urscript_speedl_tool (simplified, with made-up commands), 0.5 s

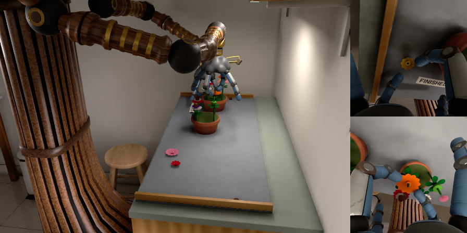R 170 489 1346, 0 100 -1, -61 -1 -79, 45, tips 0 -33 163, 121 0 174, 0 31 164, -121 0 175. L 156 636 1702, 2 99 -12, 81 -9 -58, 43, tips 0 31 162, 146 0 157, 0 -32 163, -143 0 160. Base. Camera 1511, -1 41 91, 100 3 0

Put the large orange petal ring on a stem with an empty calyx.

right: speedl(in_tool([0.000, 0.000, 0.008, 0.00, 0.00, 0.00]), a=5)
right: rq_move(216)
right: set_thumb([0.000, -0.003, 0.002])
right: set_index([0.000, 0.000, 0.000])
right: set_middle([0.000, 0.000, 0.000])
right: set_ring([0.000, 0.000, 0.000])
left: speedl(in_tool([0.000, 0.000, 0.000, 0.00, 0.00, 0.00]), a=5)
left: rq_move(199)
left: set_thumb([0.000, 0.000, 0.000])
left: set_index([0.000, 0.000, 0.000])
left: set_middle([0.000, 0.000, 0.000])
left: set_ring([0.000, 0.000, 0.000])
set_base([0.000, 0.000, 0.000])
